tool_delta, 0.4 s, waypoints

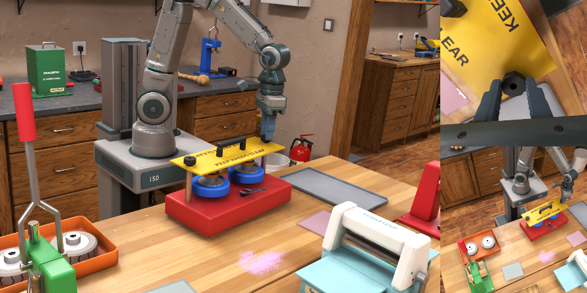R 163 409 1300, 0 100 0, -28 0 96, 29. Base. Camera 599, 2 33 94, 100 -7 0

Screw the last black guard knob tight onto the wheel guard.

R501499501501500541515 B500500500
